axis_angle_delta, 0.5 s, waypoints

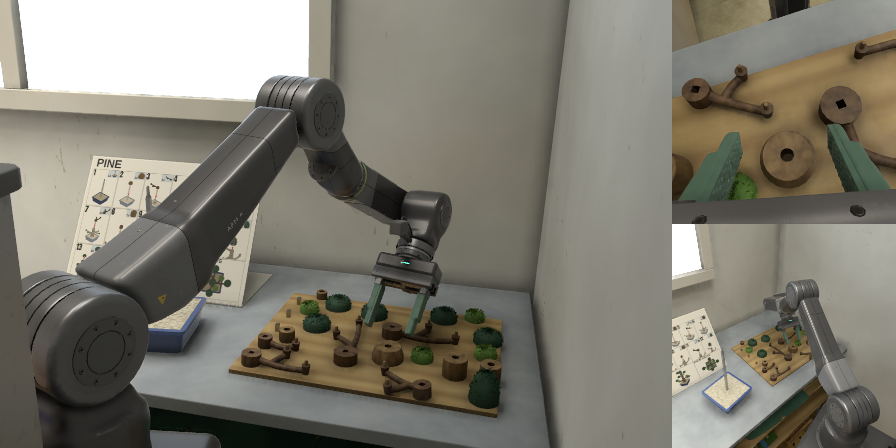R 476 -349 75, -62 29 -73, 44 90 -1, 66. Base. Camera -518 -308 555, 95 5 -29, 6 -100 2

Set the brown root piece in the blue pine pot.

position: 0.0 0.1 -4.1; rotation: -0.21 -0.98 -0.05 0.2
base: 0.0 0.0 0.0
